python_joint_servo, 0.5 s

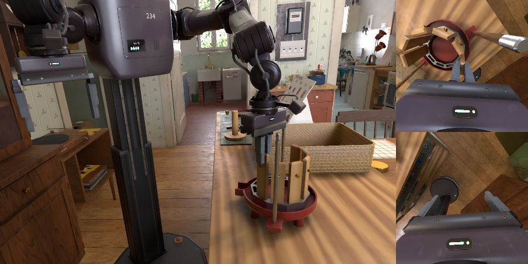R joints -18 122 15 122 -68 23 136, 392 -351 337, 0 0 -100, 0 -100 0, 110. L joints 91 -1 -119 48 -68 20 -46, 601 35 181, 0 0 -100, -15 -99 0, 9. Torso joints 924. Base. Camera 933 -457 447, -73 61 -31, 66 75 -6
right.servo_j([-0.307, 2.135, 0.261, 2.128, -1.193, 0.396, 2.368])
right.gripper.move(0.110)
left.servo_j([1.597, -0.025, -2.076, 0.834, -1.192, 0.348, -0.800])
left.gripper.move(0.009)
torso.move(0.924)
base.move(0.000, 0.000, 0.000)

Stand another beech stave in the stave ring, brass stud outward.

left.servo_j([1.593, -0.027, -2.079, 0.830, -1.189, 0.347, -0.800])
left.gripper.move(0.000)
